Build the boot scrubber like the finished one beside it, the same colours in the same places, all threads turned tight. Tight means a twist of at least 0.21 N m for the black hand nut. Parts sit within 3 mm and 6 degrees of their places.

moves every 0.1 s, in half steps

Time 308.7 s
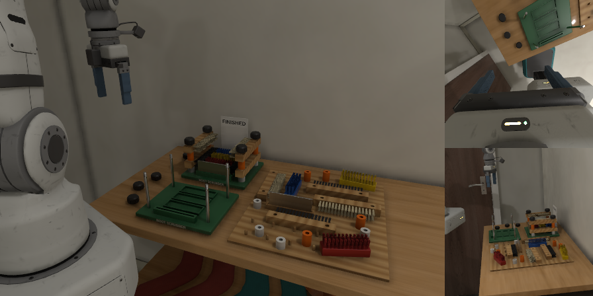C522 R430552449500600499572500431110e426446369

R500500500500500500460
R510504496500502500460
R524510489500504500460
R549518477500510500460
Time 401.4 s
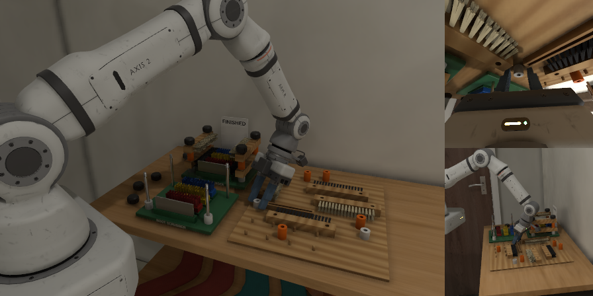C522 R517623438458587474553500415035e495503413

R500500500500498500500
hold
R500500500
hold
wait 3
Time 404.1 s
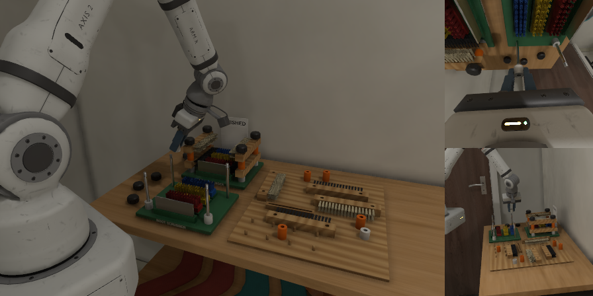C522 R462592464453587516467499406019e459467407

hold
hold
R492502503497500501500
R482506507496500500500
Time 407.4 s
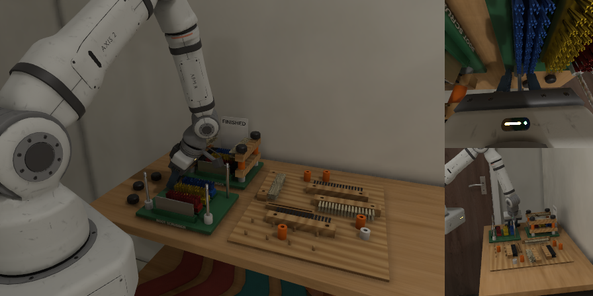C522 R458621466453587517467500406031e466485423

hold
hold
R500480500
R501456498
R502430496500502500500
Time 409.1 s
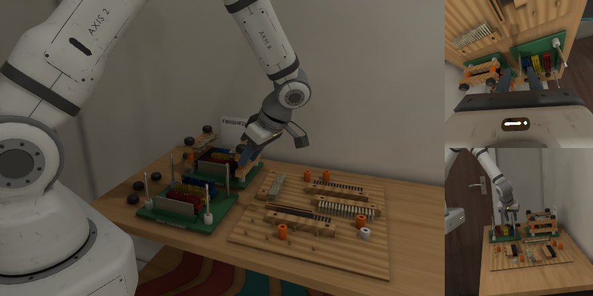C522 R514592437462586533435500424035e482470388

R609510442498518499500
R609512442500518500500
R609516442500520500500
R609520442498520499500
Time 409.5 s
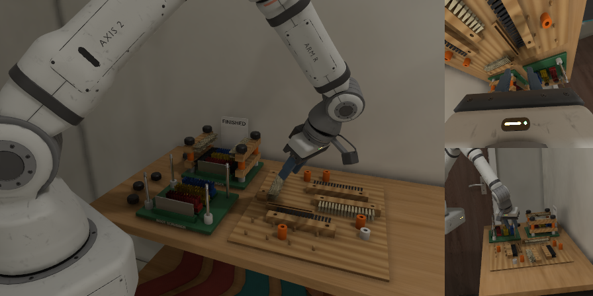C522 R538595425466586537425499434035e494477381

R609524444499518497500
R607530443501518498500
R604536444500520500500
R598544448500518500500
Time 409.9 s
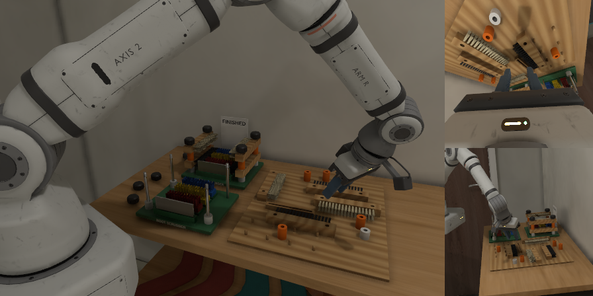C522 R561602413472587542416499445035e507489374

R587550454501516498500
R570554464499516497500
R550552475498514499500
R527544488500508500500
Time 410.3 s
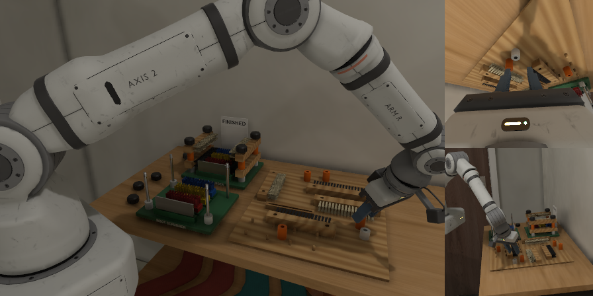C522 R575614406476587544411499454035e516503369

R513536495501506498500
hold
R500506500
hold
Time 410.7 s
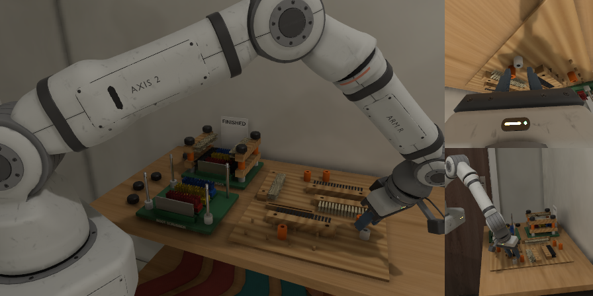C522 R576617406478587545410500456035e517507368

hold
R499510502500502500500
R499520502
R499524502
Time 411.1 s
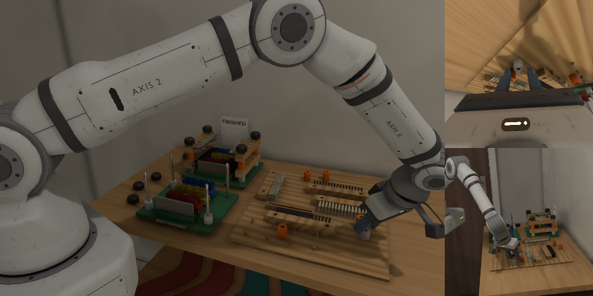C522 R576620406478587545410500457035e518508368

R502522501
R500518500
R500512500500500500465
R500504500
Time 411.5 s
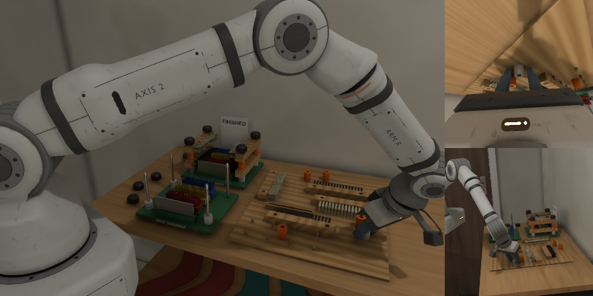C522 R576624406478587545410500457031e519511369

R500500500500498500500
hold
hold
hold
hold
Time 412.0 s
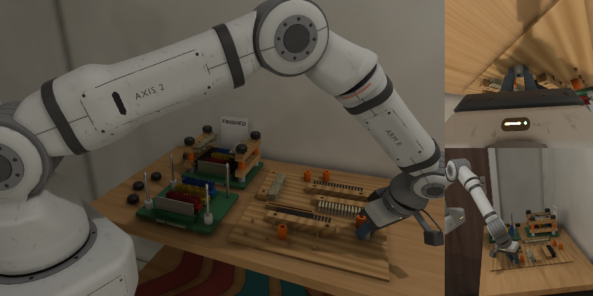C522 R576624406478587545410500456020e519512369

R500480500
R498460499
R488450503
R473450512
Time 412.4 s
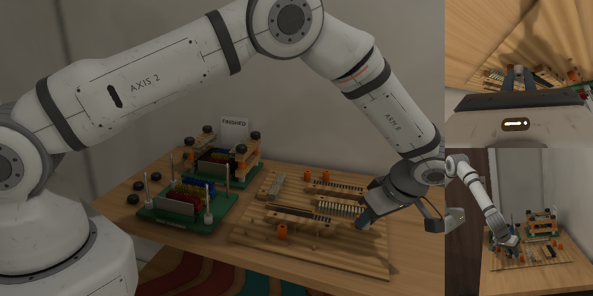C522 R574616407478587545410500456020e517506369

R446448529
R418450543500498500500
R404454551
R402458552
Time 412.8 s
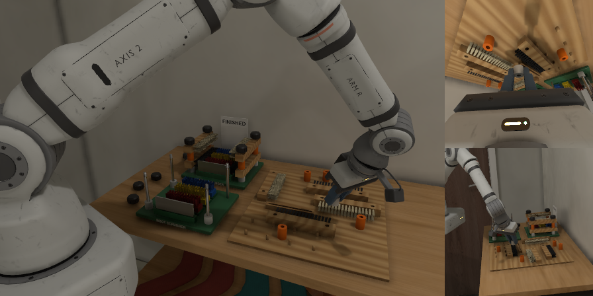C522 R559606415478587544411501455020e507490373

R399460553499498502500
R399462553
R399466553502498501500
R399468553502496501500
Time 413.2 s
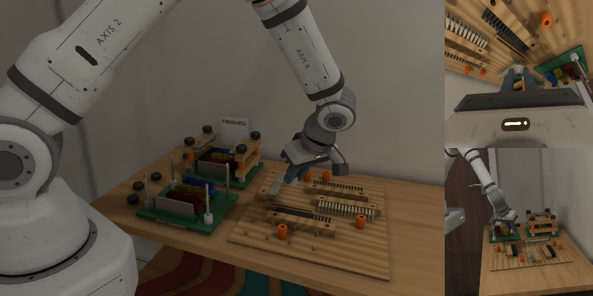C522 R535597427478587544411501454020e494476379

R399470553
R399472553
R404476551
R411480547499498502500
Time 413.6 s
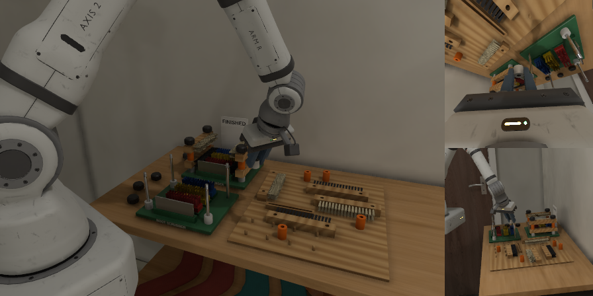C522 R513592438477587544412500453020e480466384

R424488541
R440494533502498501500
R458502521
R476508511
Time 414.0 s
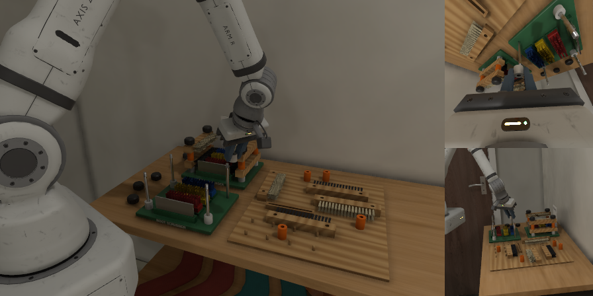C522 R501591444476587544412500452020e473463387

R489508506
hold
hold
hold
R497502507499500502500
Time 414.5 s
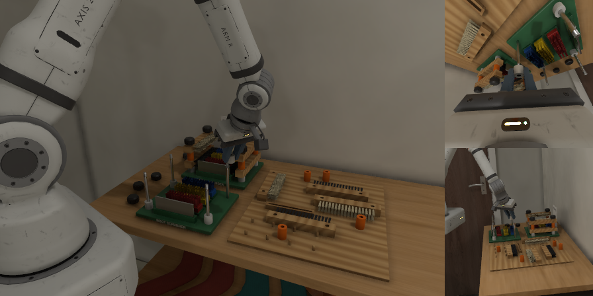C522 R500592445476587544412500452020e472463388

R491504516496500505500
R489506521496500505500
R490506519498500504500
R495506511
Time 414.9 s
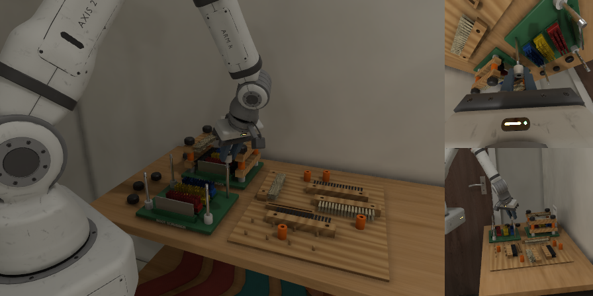C522 R498593449474587542412496452020e473465391

R498508504
R500510500
R498512499499500502500
R500512500
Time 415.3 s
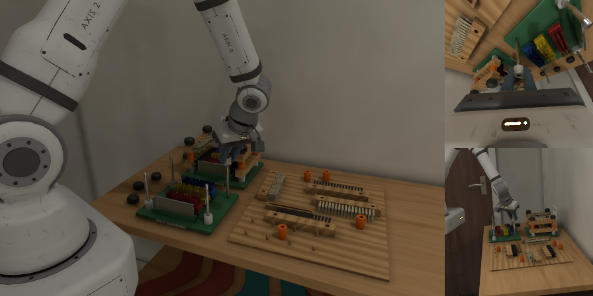C522 R498595449473587542412496452020e474466392

R504512502
R502512501
R502514501501500498500
R500516500502500496500
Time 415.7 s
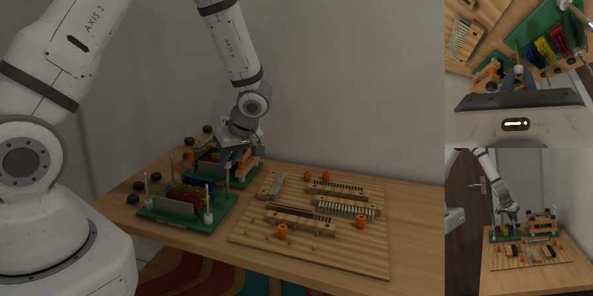C522 R498598449473587542412495452020e476468394

R500520500502500494500
R501532498502500494500
R499546497502500496500
R500558500
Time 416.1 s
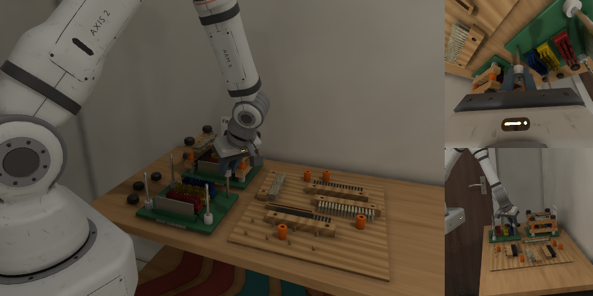C522 R498604449476587543412499452020e479471396

R500562500501500498500
R500560500
R500552500
R500540500
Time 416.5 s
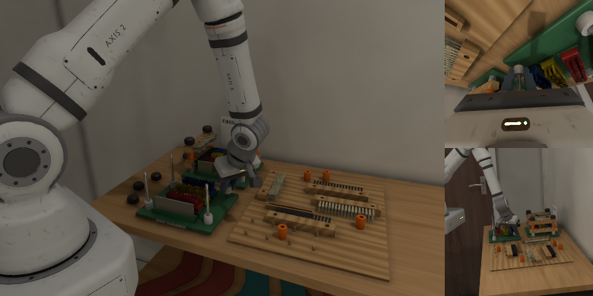C522 R498618449476587544412500452020e485480402

R500526500
R500512500
hold
hold
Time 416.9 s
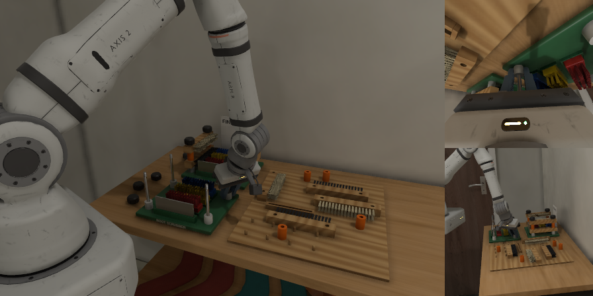C522 R498621449476587544412500452020e487483403

R500500500500500500511
R500498500
hold
hold
hold
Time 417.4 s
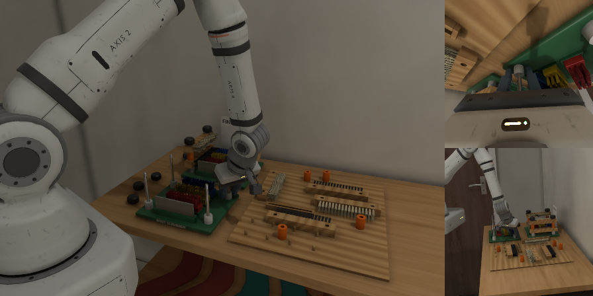C522 R498621449476587544412500452031e487483403

hold
hold
R498478499
R498454499
R498426499
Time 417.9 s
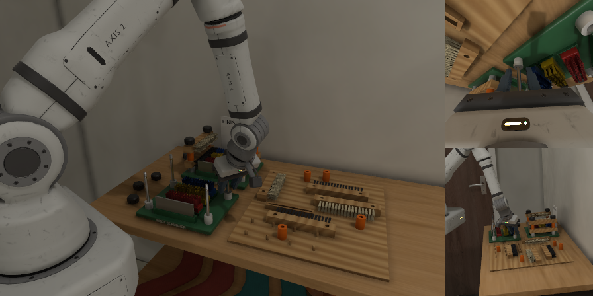C522 R498615449476587544412500452031e484479401

R501406498
R503396499496498498500
R505402498493496497533
R527434503484490491500
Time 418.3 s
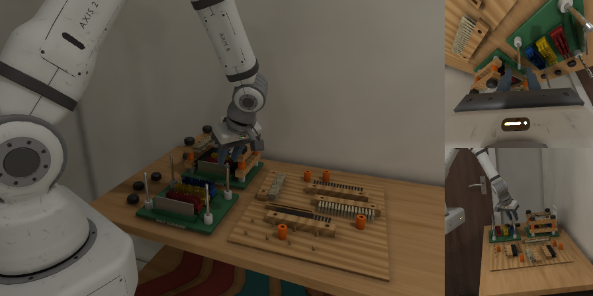C522 R499594449477589540413500450036e473466392

R557468505476482485500
R589498510469476480500
R612518513468470478500
R621530517474468480500
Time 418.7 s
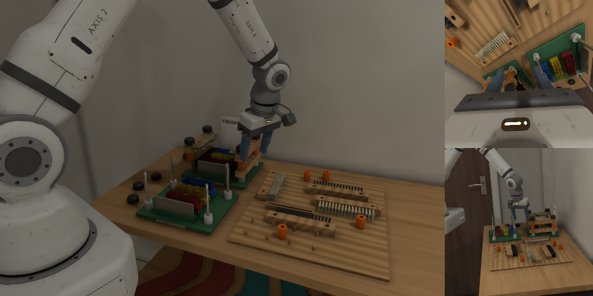C522 R516593451485597519423500436064e476470397

R621540517481468483500
R618546518488466486500
R613550520493466491500
R608554518495468491500
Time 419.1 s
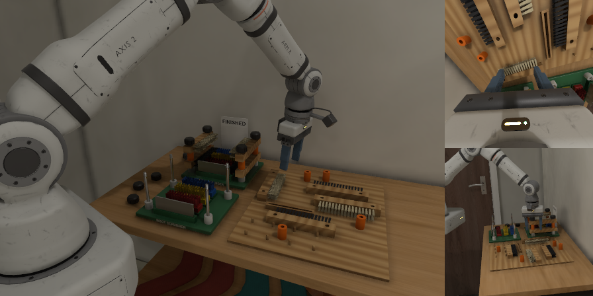C522 R542602455491599506441499419064e489487405

R600556516496468490500
R583552514496472490500
R565548510496478490500
R541542506497486492500
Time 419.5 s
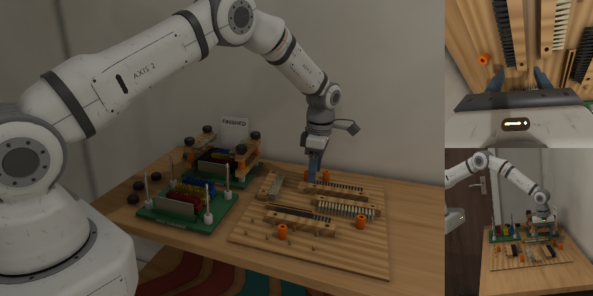C522 R561614459498600500459500409064e499505410

R518534503498492495500
R504518500
R500506500
hold
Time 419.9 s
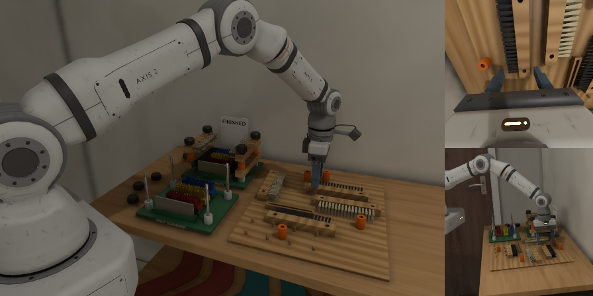C522 R563618459500600500461500408064e500510411

hold
R500510500
R500518500500502500500
R500524500
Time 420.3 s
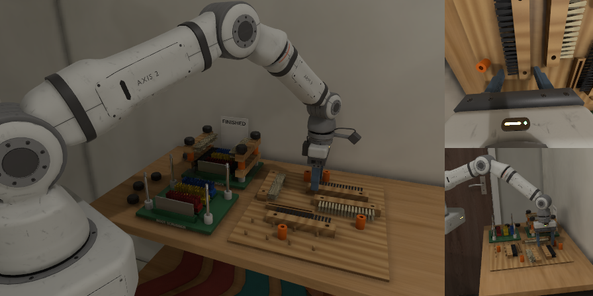C522 R563620459500600500461500408064e501511411

R500522500
R500516500
R500512500500500500460
R500506500500500500460
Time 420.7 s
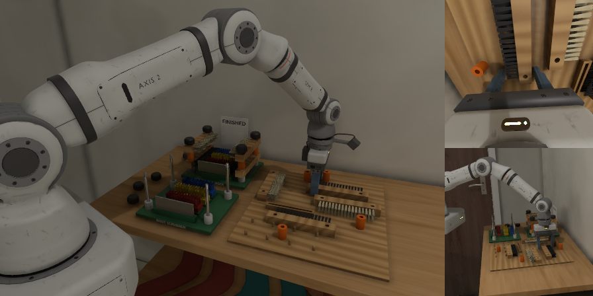C522 R563624459500600500461500408062e501514412

R500500500501498498460
R500498500501498498460
R500498500500500500490
R500500500500500500490
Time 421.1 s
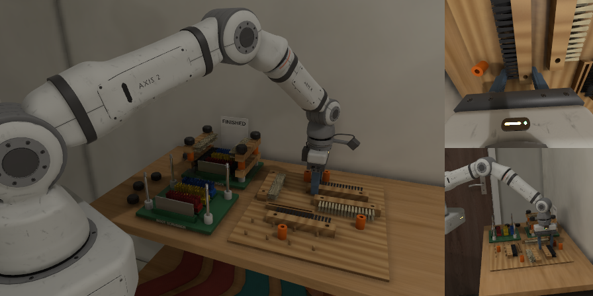C522 R563624459500600500461500408051e501514412

R501498498500500500490
R501498498
hold
hold
hold
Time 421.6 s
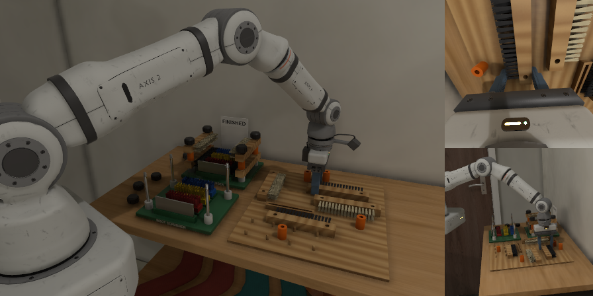C522 R563624459500600500461500408051e501514412

R496480498500496500500
R489462495500490500500
R462452486500476500500
R435450474500460500500
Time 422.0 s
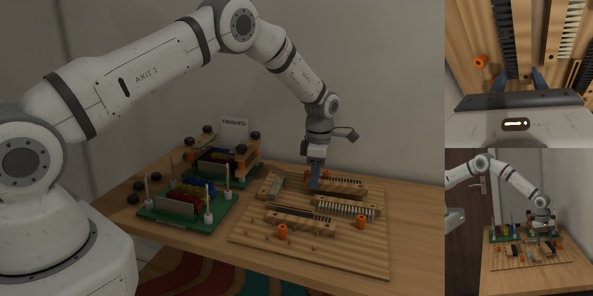C522 R560618458500600500470500405051e499506410

R413446465500448500500
R398446459498440499500
R393450456498438499500
R391454456499438502500
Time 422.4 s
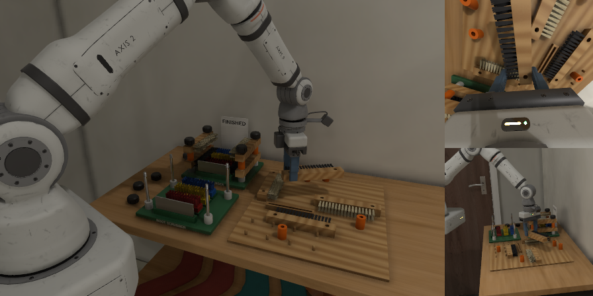C522 R542608450501600500507500400051e486484405

R391456456499438502500
R388458457497438501500
R388460457498438499500
R389462455500438500500
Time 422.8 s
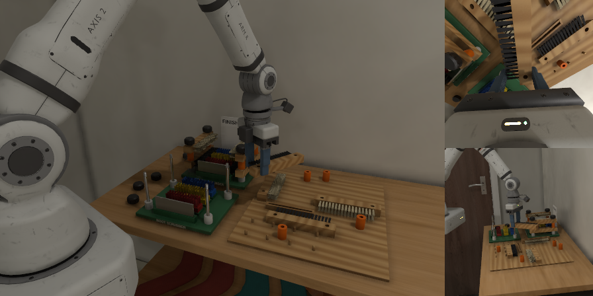C522 R515598440501600500556500417051e471467398

R393466454499442502500
R400472459497446501500
R414482468499452502500
R429490472499462502500
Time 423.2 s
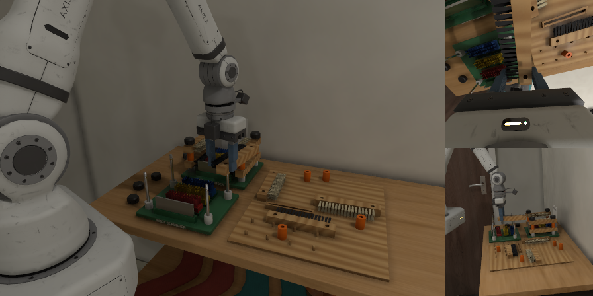C522 R494592430500600500584500447051e457457390

R451498481500474500500
R470506489500482500500
R485506494
hold
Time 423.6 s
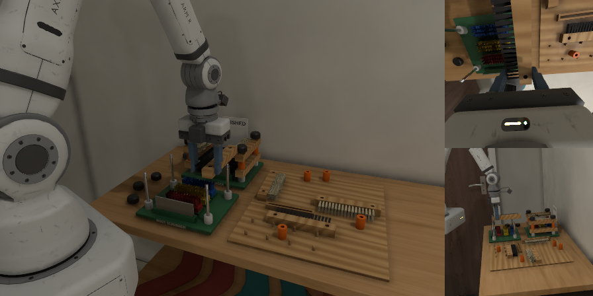C522 R486592427500600500591500459051e454455388

R500498500500500500500
hold
R501500498
R496500490500500504500
R491500481499500506500
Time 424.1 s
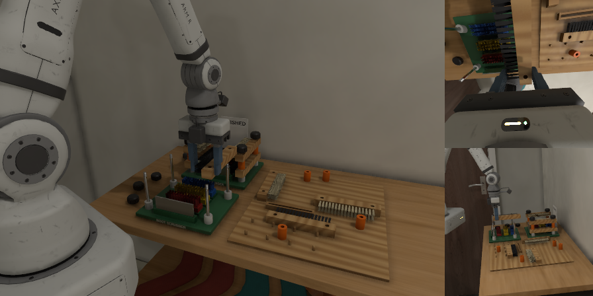C522 R486592426499600500591501460051e454455387

R491500476499500508500
R491500476499500508500
R494502484
R498506495
